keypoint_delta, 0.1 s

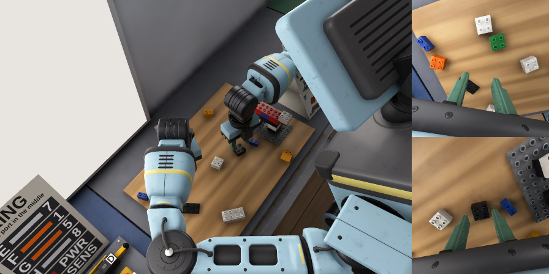R 53 957 609, 0 100 0, 84 0 55, 41. L -118 909 483, 0 100 -1, 92 0 40, 41. Base. Camera 1741, -5 83 55, 100 6 0

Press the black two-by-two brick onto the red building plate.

R501505500499500499499500499 L500500500501500500500500500 B500500500
